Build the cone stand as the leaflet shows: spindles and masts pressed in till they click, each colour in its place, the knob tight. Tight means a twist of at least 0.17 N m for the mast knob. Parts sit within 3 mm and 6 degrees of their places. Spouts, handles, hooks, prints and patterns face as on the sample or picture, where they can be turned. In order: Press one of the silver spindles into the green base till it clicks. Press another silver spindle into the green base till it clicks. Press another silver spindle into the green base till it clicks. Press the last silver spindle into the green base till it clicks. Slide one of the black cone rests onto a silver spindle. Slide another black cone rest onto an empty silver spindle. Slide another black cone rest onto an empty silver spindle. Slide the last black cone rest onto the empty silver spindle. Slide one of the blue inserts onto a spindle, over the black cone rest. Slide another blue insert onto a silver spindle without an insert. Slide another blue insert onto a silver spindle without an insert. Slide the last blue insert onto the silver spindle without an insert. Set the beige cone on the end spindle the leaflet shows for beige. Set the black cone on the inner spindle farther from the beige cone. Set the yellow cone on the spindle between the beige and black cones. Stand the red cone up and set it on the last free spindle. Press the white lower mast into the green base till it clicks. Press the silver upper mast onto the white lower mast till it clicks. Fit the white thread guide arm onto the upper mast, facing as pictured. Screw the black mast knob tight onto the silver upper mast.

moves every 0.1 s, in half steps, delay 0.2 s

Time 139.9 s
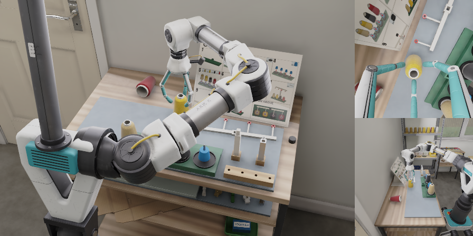C542 R494751551500600500458500409055t500467699i529517699m470518699e544672477

Rt500504500i496497500m504497500
Rt500504500i496497500m504498500
Rt500499500i501500500m504498500
Rt500501500i498499500m502499500
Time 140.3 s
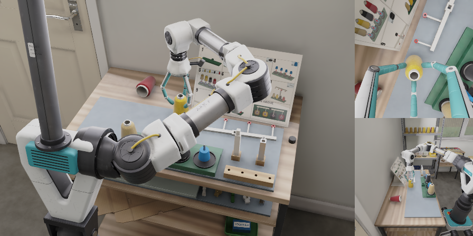C542 R494751551500600500458500409047t500470699i526515700m475514700e544672477

R499496499t500506499i492495498m507496498
R496482493t500511497i486492496m511494496
R490464484t500512497i485491496m513492496
R477442460
R465426434t500510498i486490496e511466463
R453420408
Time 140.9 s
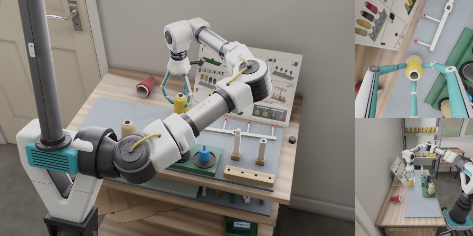C542 R493749549500600500458500409044t500472699i525515699m476514699e544671476

R446420392
R441424384500500500500
R441428381
R438430378e509468455
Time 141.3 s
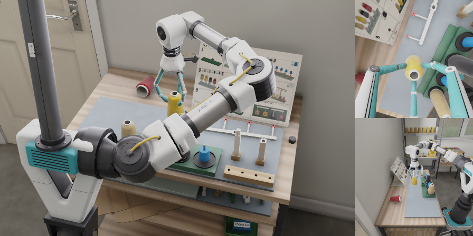C542 R487737536500600501458500409044t500472699i525515699m476514699e547665468

R438432378
R439442380
R444456387
R456482411
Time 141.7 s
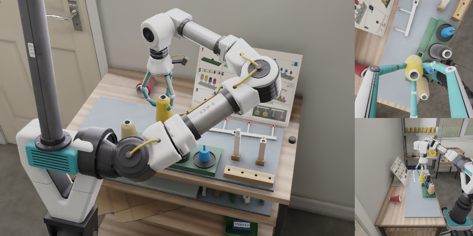C542 R477726516500600501458501409043t500472699i525515699m476513699e547659462

R469504438
R482512467
hold
hold
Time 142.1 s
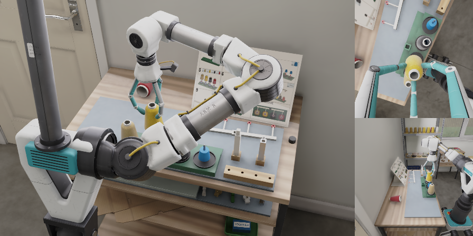C542 R471723503500600501458501409043t500472699i525515699m476513699e548658460

Ri487489496m513494497
hold
hold
hold
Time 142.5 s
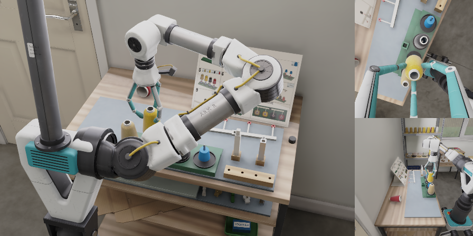C542 R470724502500600500458500409043t500472699i525514699m477514699e548658460

R496512499499500499500
R496528499497500497500e500506506
R497554500
R497572500
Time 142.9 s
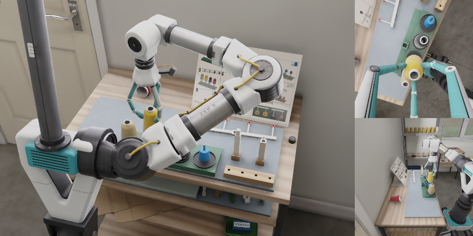C542 R470725502500600500458500409043t500472699i525514699m477514699e547658461

R497582500i486491496m511493497
R497582497
R496568499
R497550497
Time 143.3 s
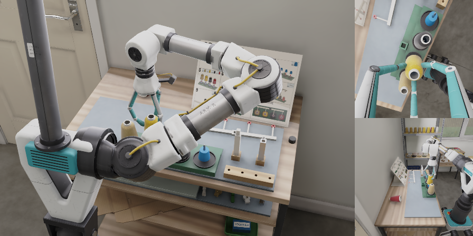C542 R470736502501600499458499409043t500472699i525514699m477514699e548662463

R499528499
hold
hold
R496498499
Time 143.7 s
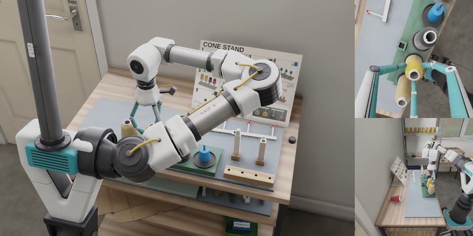C542 R470745502501600499458499409043t500472699i525514699m477514699e549665464

hold
hold
Rt500505499i493495498m506496499
R499500499t500501500i500500501m500500501
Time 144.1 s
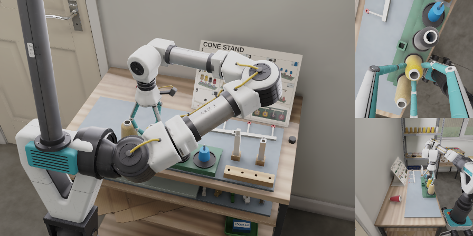C542 R470745502501600499458499409045t500471699i526515700m476514699e549665465

R499498499t500499500i501500500m499500500
R499494499t500498500i501501500m499501500e504498490
R499478499t500498500i502501499m498501499e500490489
R496460501t500497500i502501500m498501500
R496432510t500492500i507504500m492504500
R494416525501496499500t500489500i509505500m489506500
